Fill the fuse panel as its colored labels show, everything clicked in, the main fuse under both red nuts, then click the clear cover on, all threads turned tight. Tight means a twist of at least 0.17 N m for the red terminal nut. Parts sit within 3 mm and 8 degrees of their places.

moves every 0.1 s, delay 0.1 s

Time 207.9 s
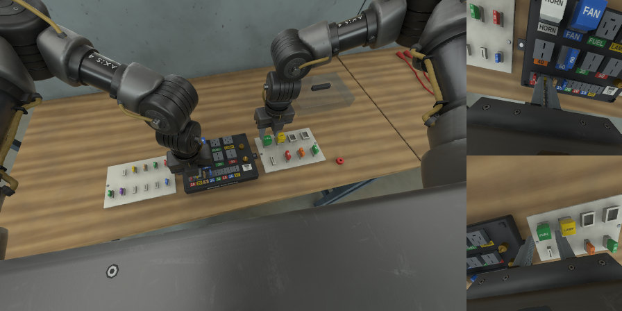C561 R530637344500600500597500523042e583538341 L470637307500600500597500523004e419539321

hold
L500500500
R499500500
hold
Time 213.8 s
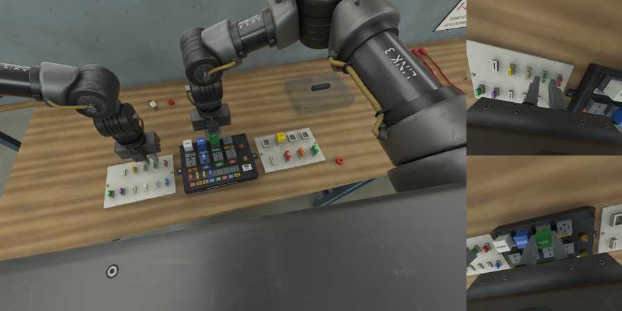C561 R482633339500600500597500523027e537537340 L430642321500600500597500523019e381541306

R500502500
R501503500
R501504500
R500507500
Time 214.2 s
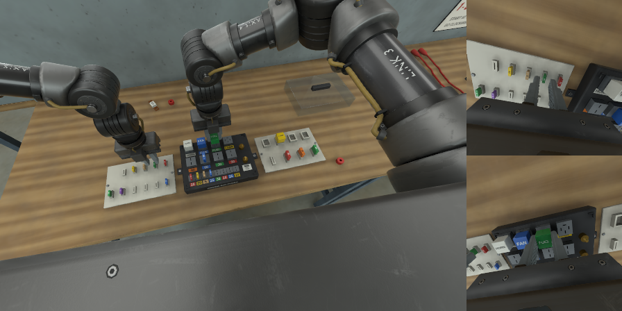C561 R483634340500600500597500523027e537538340 L430642321500600500597500523019e381541306

R500509500
R500510499
R501513499
R501516500500500500500
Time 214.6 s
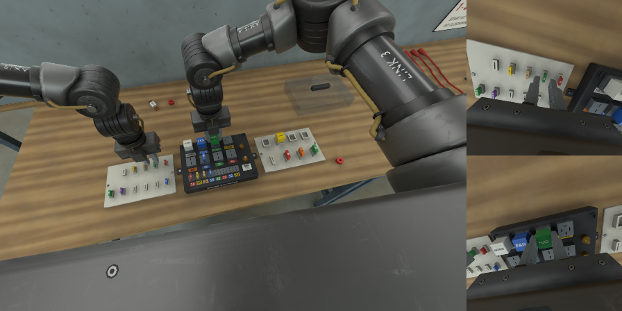C561 R482636340500600500597500523027e537539341 L430642321500600500597500523019e381541307

R501518500
R501518500
hold
hold
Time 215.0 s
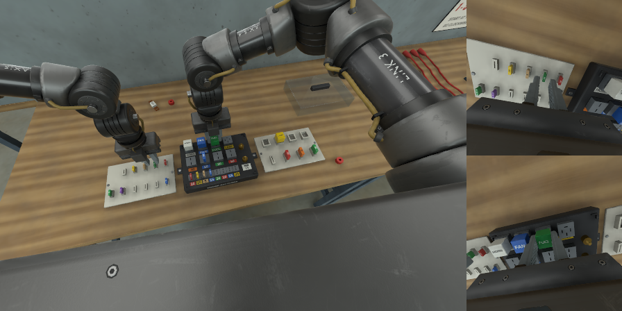C561 R482637340500600501597500523027e536540341 L430642321500600500597500523019e381541307

hold
R501508500 L499504502
R501502500 L499508502
R501500500 L500511501
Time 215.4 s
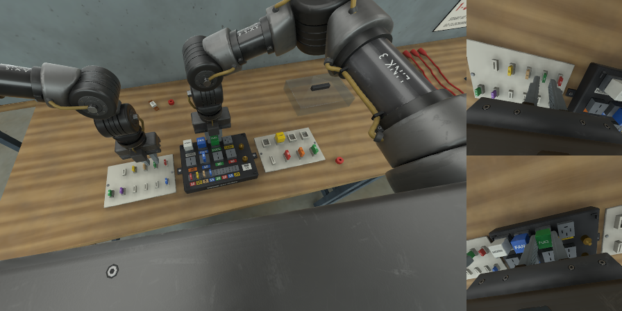C561 R482637340500600500597500523027e537540341 L430643321500600500597500523019e381541307

R500499500 L500510500
R500498500 L500507499
L500505500
L500503500
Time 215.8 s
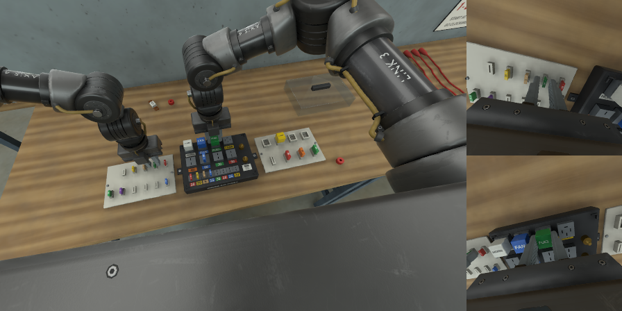C561 R482637339500600500597500523027e537540340 L430646320500600500597500523019e381544306

hold
hold
R500498500500500500510 L501500499500500500481
R500498500500500500509
R501499499 L500500500
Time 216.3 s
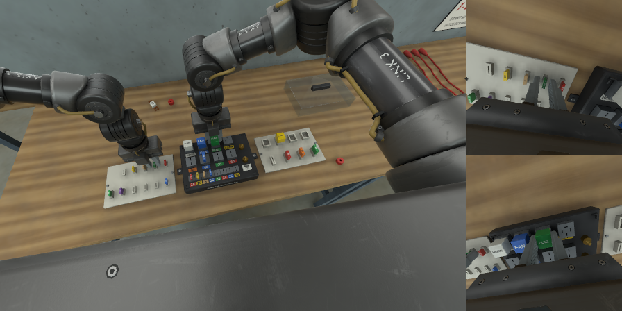C561 R482637340500600500597500523032e537540340 L430647320500600500597500523019e381545306

hold
hold
hold
R500499500 L500499500
R500493500 L500493500
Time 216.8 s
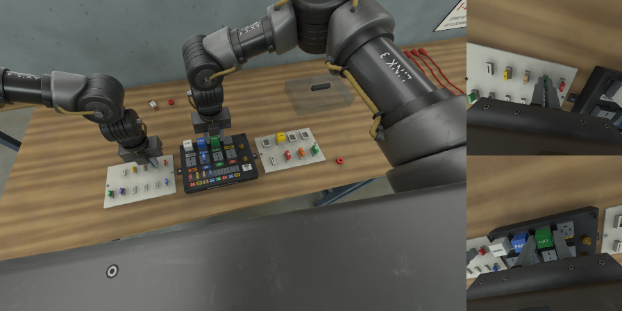C561 R483636339500600500597500523036e537540340 L430647320500600500597500523004e381545306

R501484500 L502485500
R508471501e509476499 L509473498
R519465502 L519466496
R535476504 L533472494
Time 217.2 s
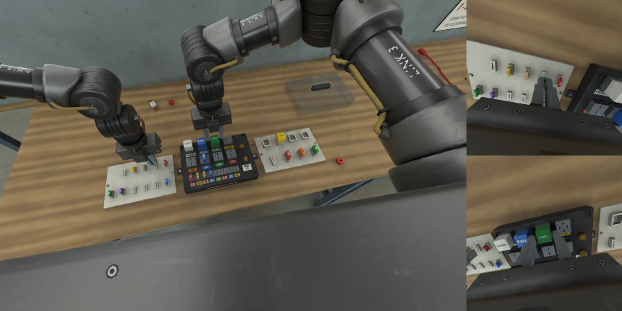C562 R484630339500600500597500523036e539535340 L432641320500600500597500523004e382540306

R548493506500500500506 L545484492e537487519
R554506508 L552494492e547493523
R555510508 L553498492
R554511507 L552499491
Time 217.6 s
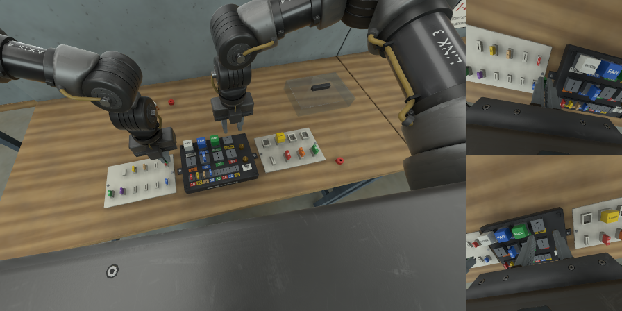C561 R501625342500600501597500523042e556530342 L448633318500600500597500523004e395534313

R553511506 L552499489
R553511506 L552498490
R553511506e548503492 L552499491
R552512506 L547503492
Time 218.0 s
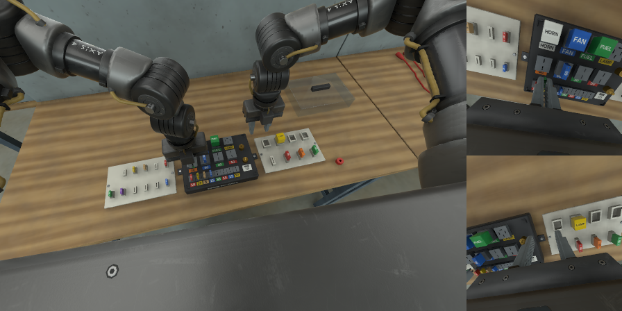C561 R523630345500600501597500523042e578533342 L470633314500600500597500523004e417536320

R546512506 L538508493e539506504
R530514504 L522511495
R514515502 L507512498
R503510501 L499508500
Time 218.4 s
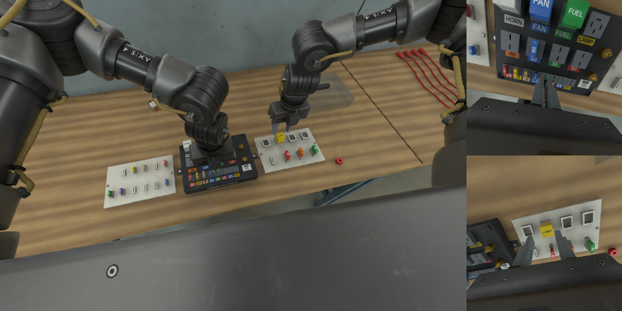C561 R541635347500600500597500523042e593535338 L485635311499600500597501523004e432538322

hold
L499501500
hold
hold
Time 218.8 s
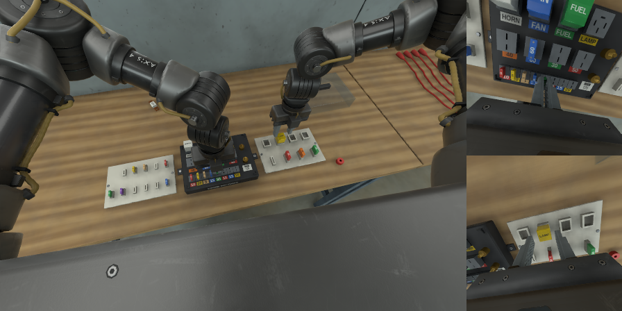C561 R543638347500600500597500523042e594537338 L486638311500600500597500523004e434540322

hold
L500500500500501500500
L500501500
R500500499 L500503499
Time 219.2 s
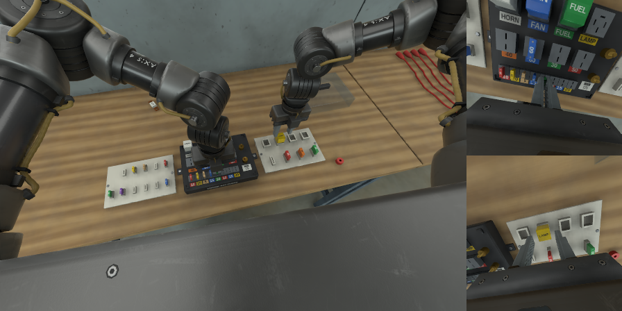C561 R542638347500600500597500523042e594537338 L486638311500600500597500523004e433540322

L500505499
L500507500
L500510500
L500514500
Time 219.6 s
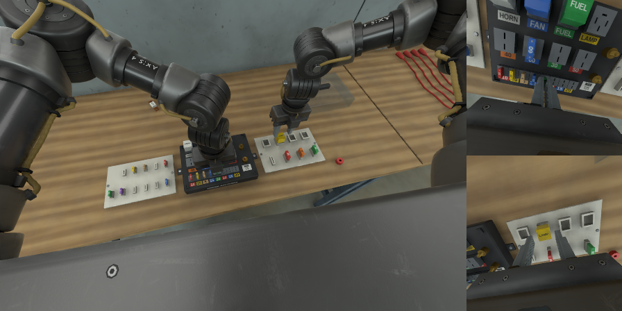C561 R542638347500600501597500523042e594537338 L486639311500600500597500523004e433541323

L500516500
L500514500
hold
hold
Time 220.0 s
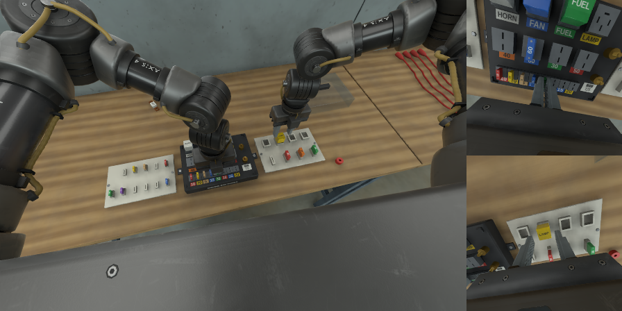C561 R542638348500600501597500523042e594537339 L486640312500600500597500522004e434542323

R499504502 L500507500
R499508502 L500502500
R499512501 L500500500
R500514500 L500498500
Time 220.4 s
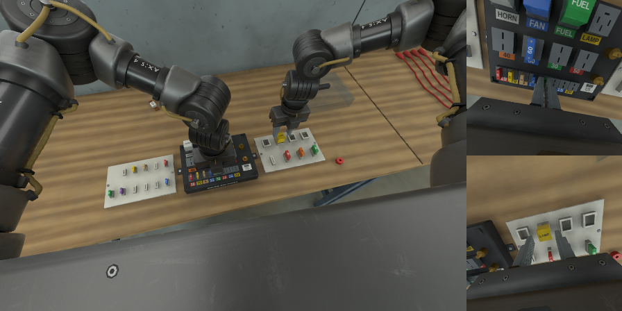C561 R542639347500600500597500523042e593538338 L486640311500600500597500523004e434542323

R500512500
R500509500
hold
hold
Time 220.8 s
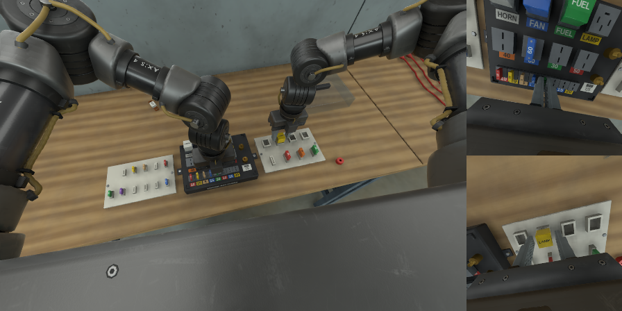C561 R542644347500600500597500523042e593542339 L486640311500600500597500523004e434542322

hold
R500500500500500500460 L500498500500500500510
R500500500500500500460 L500498500500500500509
R500500499500500500460
R500500499500500500461
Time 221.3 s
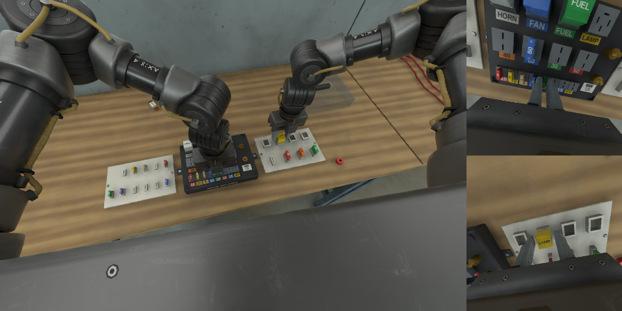C561 R542644347500600500597500523032e593542339 L486640311500600500597500523014e434542322

hold
hold
R500496500 L499497500
R500489500 L499490500
R495477499 L493482502
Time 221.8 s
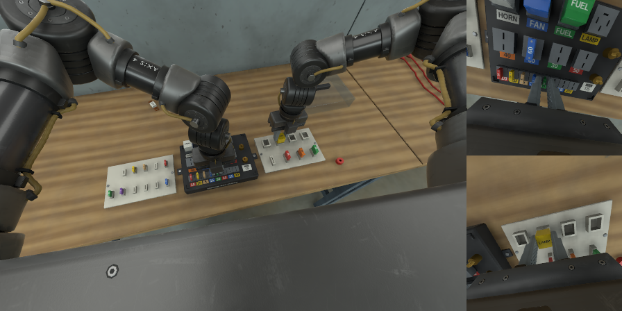C561 R542644347500600500597500523027e593542339 L486639311500600500597500522013e433541322

R486465498 L481476504
R472464497 L468480507500500500506
R456476496e462483508 L457493511
R447490495e450491510 L451506512
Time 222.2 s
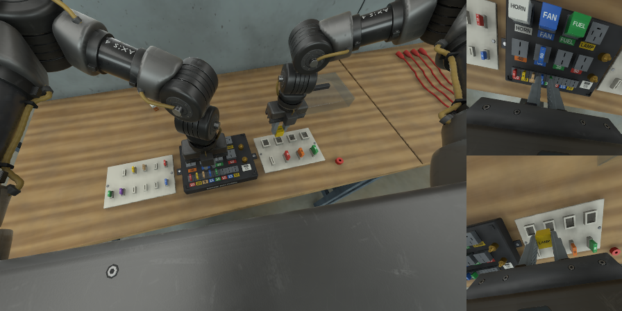C561 R536632347500600501597500523027e589534339 L478631313500600500597500522015e424534321

R443496495e445497509 L449511513e451503490
R443498494e446500506 L450511513e453504488
R444498493e446502503 L452510513e454505486
R446500493e449504501 L453511511e457507484
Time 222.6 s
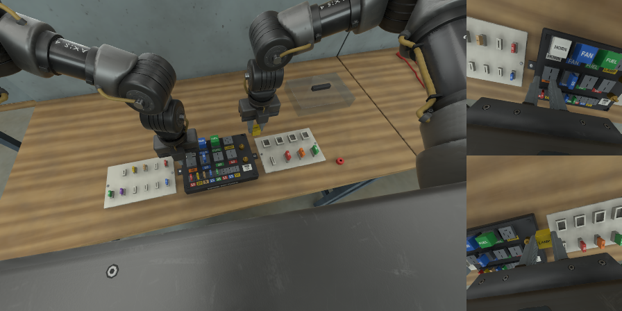C562 R515629344501600500597499523027e569532342 L459634318500600500597500522019e406535317

R451504495e454506498 L455512511e463507485
R464509497 L465514509
R482513498 L481515505
R496512499 L495512501
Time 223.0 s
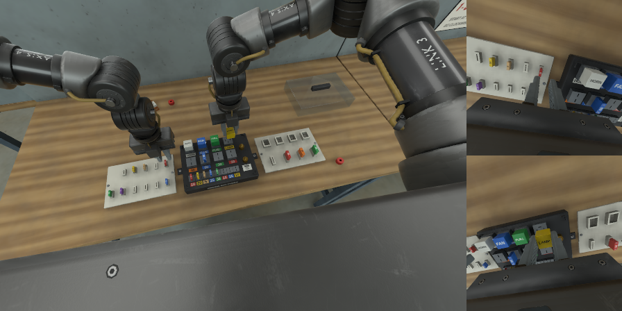C561 R495630342501600500597499523027e550534342 L441639322500600500597500523019e390538311

R502506500 L501505501
L502501500
hold
hold
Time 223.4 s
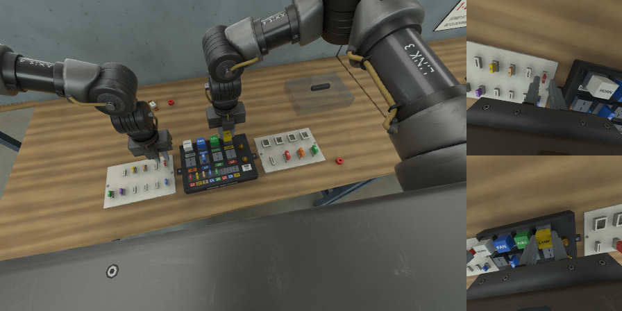C561 R493634342500600500597500523027e547536342 L439642323500600500597500522019e388541311

hold
hold
hold
hold
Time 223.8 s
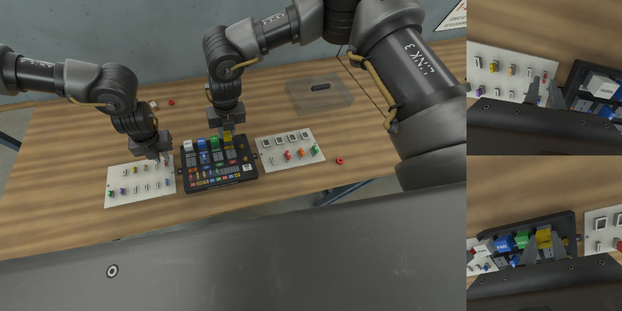C561 R493634342500600500597500523027e548536342 L439642323500600500597500522019e389541311

R501500500
hold
hold
hold
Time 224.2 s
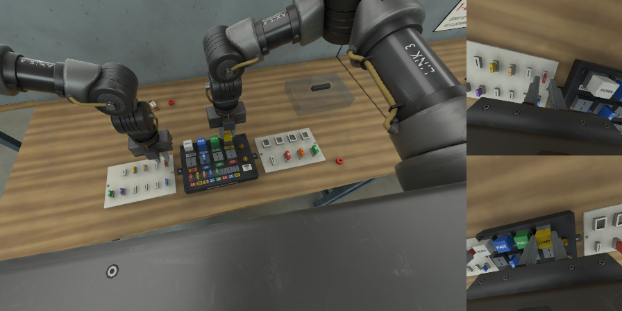C561 R494634342500600500597500523027e548536342 L439642323500600500597500522019e389541311

hold
R500501500
R500503500
R500504500
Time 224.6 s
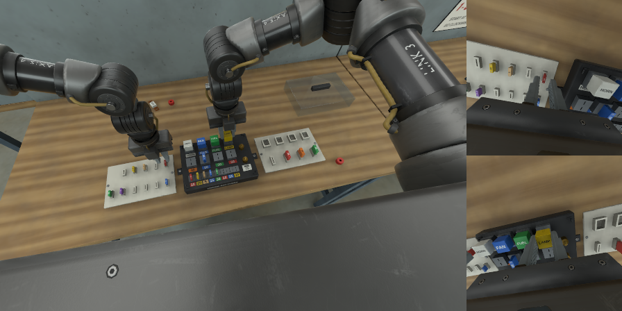C561 R494634342500600500597500523027e548537342 L439642323500600500597500522019e389541311

R501506500
R501508500
R501511500
R500513500
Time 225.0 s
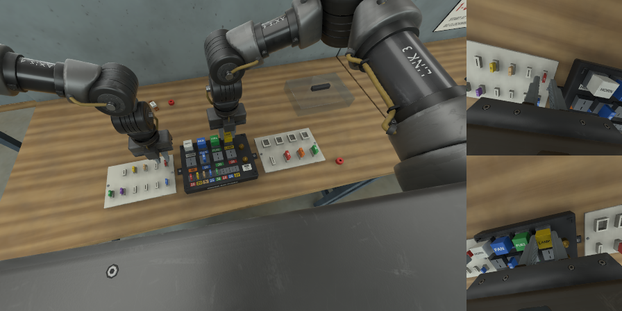C561 R494636343500600501597500523027e548538343 L439642323500600500597500522019e389541311

R501516500
R501518500
R501518500
hold
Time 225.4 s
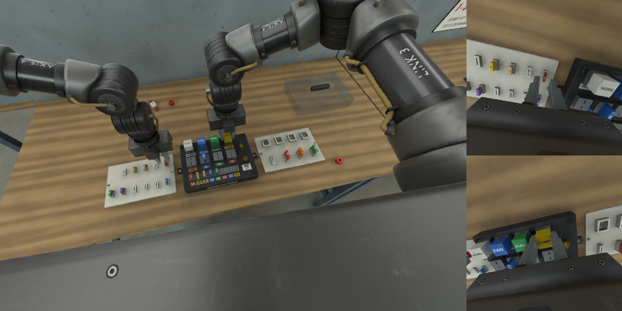C561 R493637343500600501597500523027e547539343 L439642323500600500597500522019e389541312

hold
hold
R501507500 L500504502
R501502500 L500508502
R501499500 L500510502
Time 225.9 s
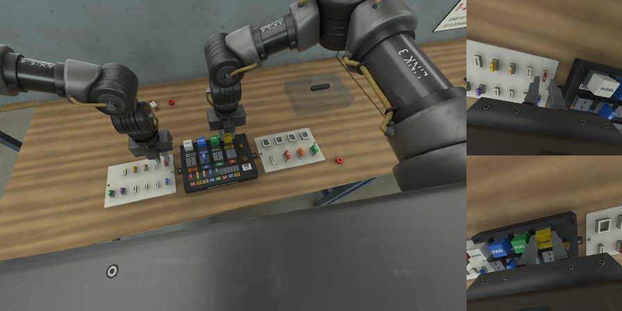C561 R494637343500600501597500523027e547539343 L439642323500600500597500522019e389541312

R500498500 L500509501
L500508499
L500505499
L500503500
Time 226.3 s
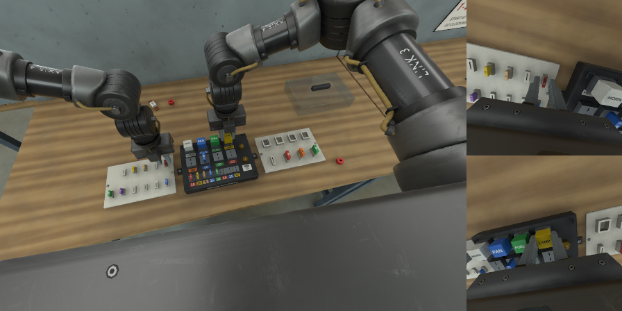C561 R494637342500600500597500523027e548539342 L439646323500600500597500522019e389544311

hold
hold
hold
R501498500500500500510 L500500499500500500481
R501498500500500500509
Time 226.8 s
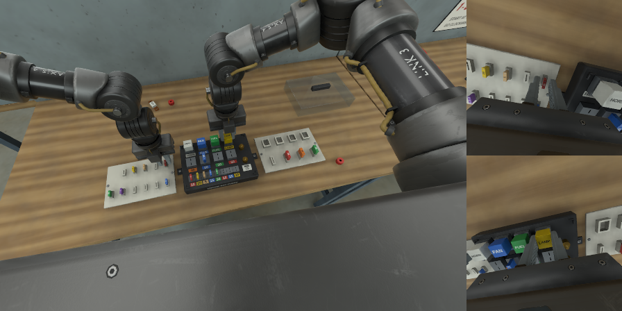C561 R494637342500600500597500523027e548539342 L439647323500600500597500522019e389545311

hold
hold
R500496499 L500496500
R500490500 L500489500
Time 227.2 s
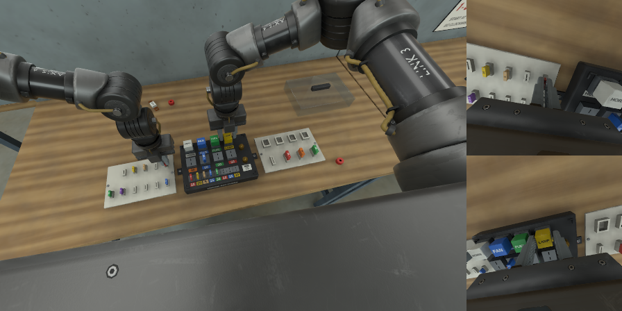C561 R494636342500600500597500523036e548539342 L439647323500600500597500522004e389545311

R502478499 L503477500
R506465498 L509465498
R517466494 L521463495e515471504
R534480491 L537472492e530477511
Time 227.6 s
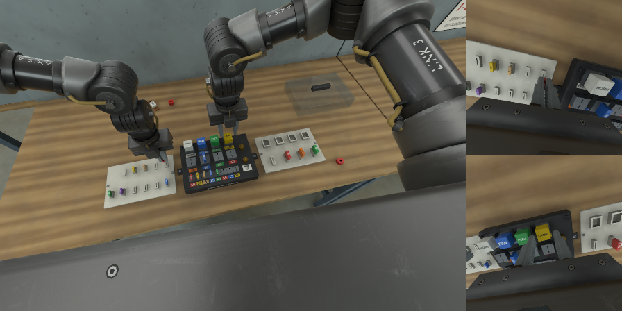C562 R495628342500600500597500523036e550533342 L441639322500600500597500523004e390539311

R546497489499500500487e542493500 L548484490e541487516
R551508489e545500500 L553492490e547495517
R551513487 L553496490e548498516
R549515487 L552497489e550500513
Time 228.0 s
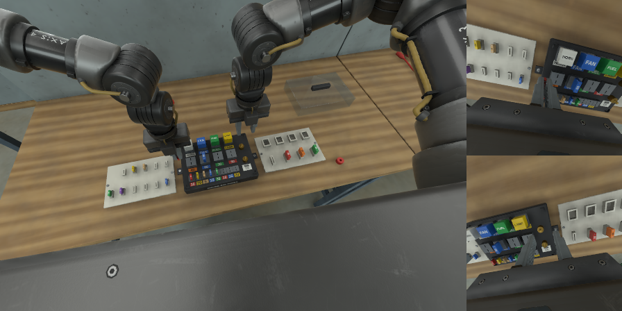C561 R511624338500600500597500523029e566528342 L458630319499600500597501523004e405532316

R549514487 L552497489e551500510
R550514487 L552497489e550502507
R549514487 L548504490e546506505
R546516488 L538516492e538514504
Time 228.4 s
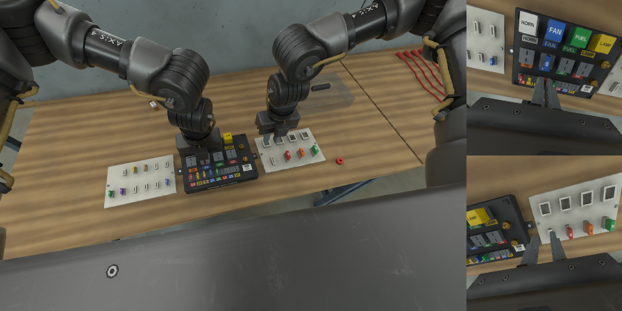C561 R532630333500600500597500523023e585532340 L480629315500600500597500523004e426532321

R535516491 L523521495
R518516496 L509519498
R505513498 L501513500
L498506500
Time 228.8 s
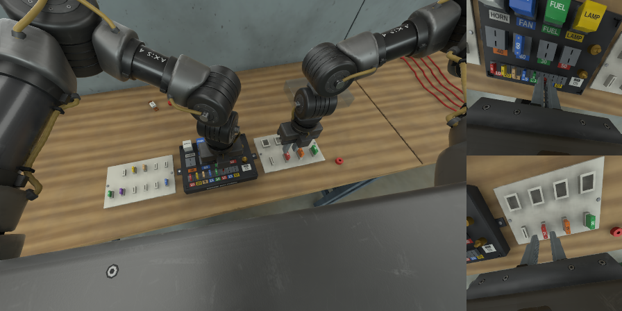C561 R546637329500600500597500523023e599538336 L490636312499600500597501523004e438539322

hold
hold
hold
L500501500
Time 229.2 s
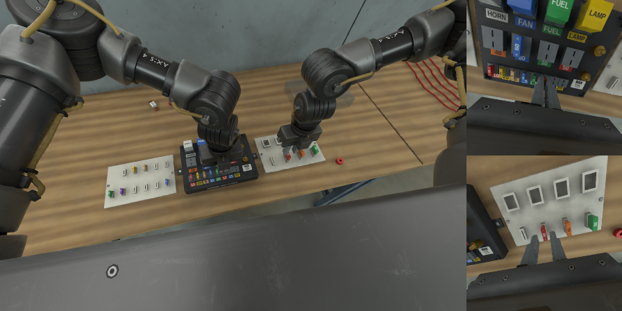C561 R547638329500600500597500523023e599540336 L491638312500600500597500523004e438540322

L500502500500499500500
L501503500
R500500500 L501504500
L501507500
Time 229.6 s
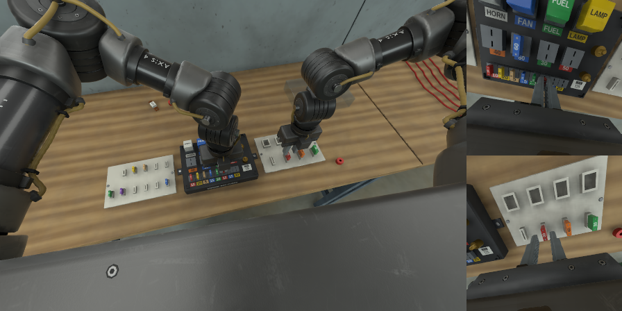C561 R547638329500600500597500523023e599540336 L491638312500600500597500523004e438541322

L501511500
L501514500
L500516500500500499500
L500514500
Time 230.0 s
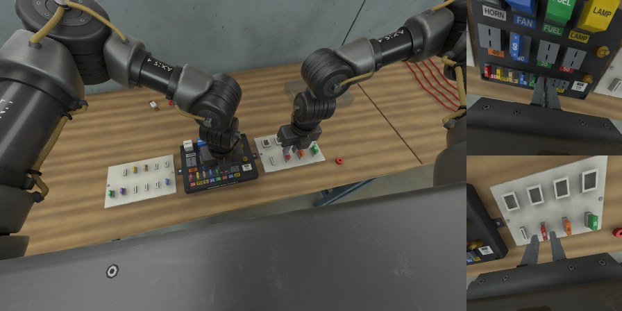C561 R547638329500600500597500523023e599540337 L491640313499600500597501523004e439542323

hold
hold
R500504502 L501507500
R500508502 L501502500
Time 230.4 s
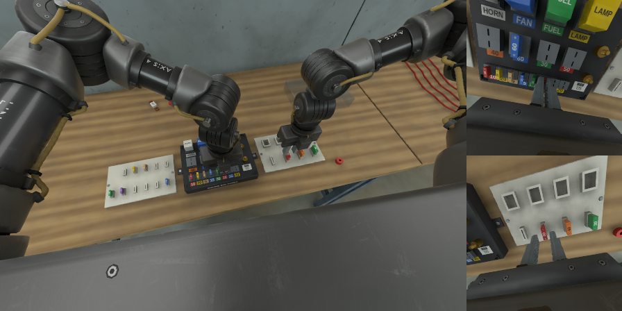C561 R547639329500600500597500523023e599540337 L491640313500600500597500523004e438542323

R500511501 L501500500
R500512500 L501498500
R500511500
R500508500
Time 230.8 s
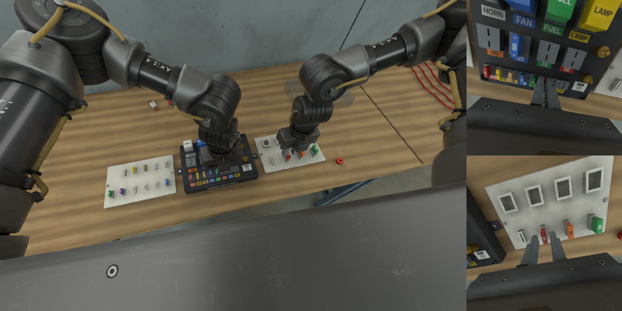C561 R547642329500600500597500523023e599543337 L491640312500600500597500523004e438542322

R500504500
hold
hold
hold
